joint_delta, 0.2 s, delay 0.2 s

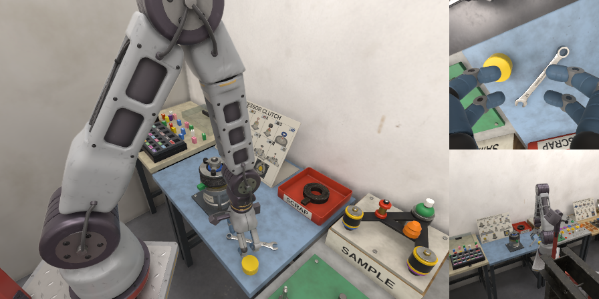R joints 62 30 142 3 7 -87, 429 -300 75, 1 0 -100, 93 37 1, 51, tips 18 -34 133, 18 33 133, -18 33 132, -18 -33 132. Torso joints 437. Base. Camera -16 -313 709, 82 9 -56, 7 -100 -6

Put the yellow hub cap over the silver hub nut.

R576542492464468269501t500500500i500500500m500500500r500500500 B500500500
